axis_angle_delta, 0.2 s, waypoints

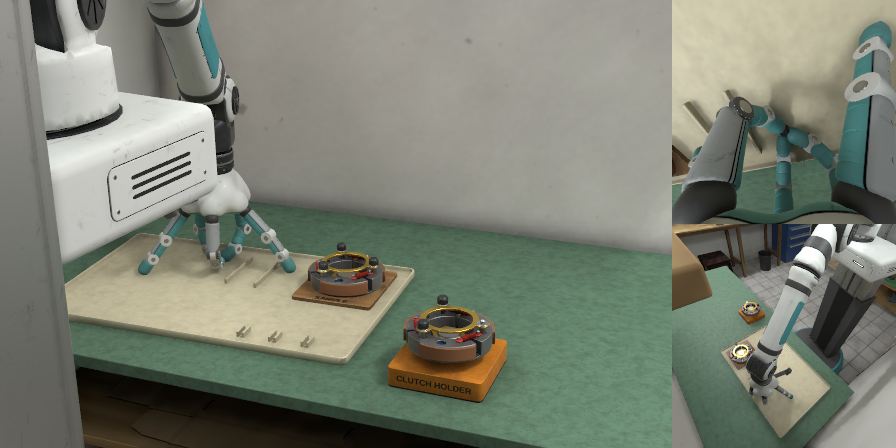R 652 289 5, 0 0 -100, 87 50 0, 8, tips 0 -12 132, 106 -34 135, 7 10 132, -7 10 132, -106 -34 134. Base. Camera -559 -677 667, 79 49 -37, 52 -85 -2

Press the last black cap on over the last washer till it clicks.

position: 0.0 0.0 -0.1; rotation: 0.01 -1.00 -0.06 0.2; gripper: 0.0; thumb: 0.0 0.9 -0.7; index: -0.6 0.2 0.5; middle: -0.6 -0.7 -0.6; ring: 0.6 -0.7 -0.6; little: 0.6 0.2 0.4
